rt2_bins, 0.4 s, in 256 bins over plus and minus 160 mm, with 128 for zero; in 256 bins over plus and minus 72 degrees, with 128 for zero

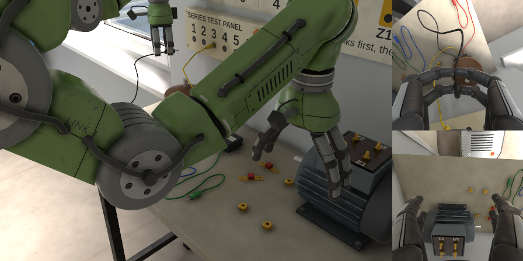R 376 -263 207, 0 0 -100, 0 100 0, 126, tips 18 -74 147, 18 74 147, -18 74 147, -18 -74 147. L 562 310 220, -5 -6 -100, 55 83 -8, 0, tips 19 0 129, 18 -13 128, -18 -12 130, -18 10 128. Base. Camera -78 -494 577, 59 62 -52, 71 -70 -3

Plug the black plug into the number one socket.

0 128 128 128 128 128 128 0 128 128 128 128 128 128 128 128 128 128 128 128 169 131 136 127 128 164 255 128 128 128 128 128 128 128 128 128 128 128 128 128 128 128
